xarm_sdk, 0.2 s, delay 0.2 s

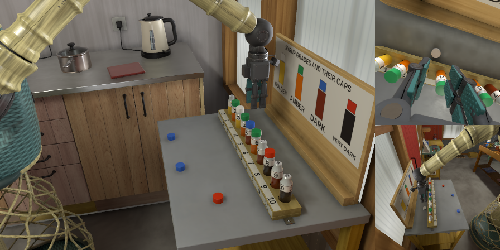R 846 -414 1004, -1 0 -100, -39 -92 0, 38. Base. Camera 126 -1179 1497, 44 76 -49, 84 -53 -7
arm.set_servo_cartesian([846.5, -414.3, 1004.0, 180.0, 0.7, -23.2])
arm.set_gripper_position(292)
base.move(0.0, 0.0, 0.0)

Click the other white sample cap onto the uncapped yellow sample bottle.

arm.set_servo_cartesian([866.0, -412.7, 937.3, 180.1, 0.4, -23.2])
base.move(-0.1, 0.0, 0.0)
